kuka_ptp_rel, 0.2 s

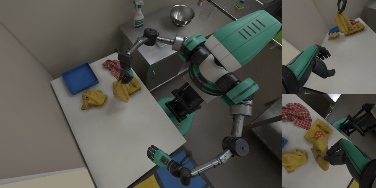R joints 96 51 -73 84 89 -108 -146, 550 -299 1107, 60 -1 -80, -80 1 -60, 0, tips 20 39 125, 20 54 126, 6 48 125, -12 47 122, -28 49 109. L joints 76 45 -63 62 121 -69 -58, 602 198 1023, 0 -33 -94, -39 87 -30, 51, tips 15 -14 124, 21 -80 125, 4 -80 126, -12 -81 122, -28 -83 110. Torso joints 291. Base. Camera 743 164 1916, -28 -34 -90, -83 55 5

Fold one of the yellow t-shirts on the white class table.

R: PTP_REL {A1 -0.45, A2 -0.65, A3 0.36, A4 2.82, A5 -0.25, A6 0.65, A7 3.15}
L: PTP_REL {A1 2.48, A2 -3.54, A3 -0.71, A4 -2.39, A5 -1.18, A6 -1.48, A7 4.51}
L: GRIP(51.8)
